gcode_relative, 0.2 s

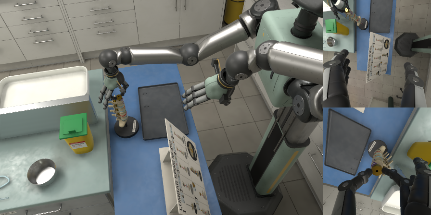R 734 -145 285, -1 -1 -100, 86 51 -1, 21, tips 0 -20 145, 23 87 140, 0 19 146, -23 87 140. L 393 147 541, 25 -26 -93, -97 -4 -25, 126, tips 0 76 145, 23 -74 147, 0 -74 147, -23 -74 147. Base. Camera 572 718 1274, -3 -61 -79, -99 10 -4

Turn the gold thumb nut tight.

T1 G91 G1 X-0.1 Y-0.5 Z0.1 A0.2 B-0.1 C-23.9 S5.9
T1 M100 (index) 0.0 1.0 -0.7
T1 M100 (ring) 0.0 1.2 -0.9
